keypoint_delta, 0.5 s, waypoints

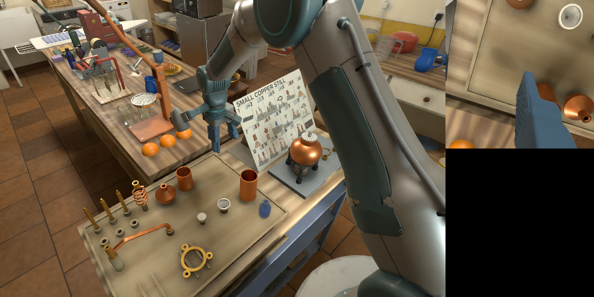R -32 544 631, 0 100 -1, -71 0 -71, 71. Base. Camera 738, -2 66 75, 100 3 0

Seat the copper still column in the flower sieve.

R350589477500499502501500501 B500500500
